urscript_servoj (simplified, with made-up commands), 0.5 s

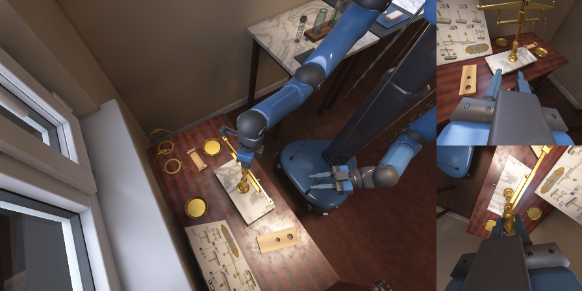R joints -18 68 43 0 -110 -112, 708 -9 359, 1 0 -100, 76 65 1, 26. L joints 11 -14 126 45 -62 -48, 506 153 242, 77 -49 -40, -55 -83 -4, 32. Torso joints 725. Base. Camera 909 241 1054, -18 -45 -88, -87 48 -6
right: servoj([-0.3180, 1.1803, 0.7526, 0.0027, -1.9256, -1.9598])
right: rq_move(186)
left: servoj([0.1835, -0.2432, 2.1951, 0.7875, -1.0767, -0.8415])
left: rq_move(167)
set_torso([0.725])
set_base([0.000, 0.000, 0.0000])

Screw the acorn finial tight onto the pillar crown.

right: servoj([-0.3194, 1.1780, 0.7584, -0.0008, -1.9286, -0.8525])
right: rq_move(202)
left: servoj([0.2006, 0.3619, 1.8549, 0.7538, -1.7083, -0.9082])
set_base([0.000, 0.000, 0.0003])
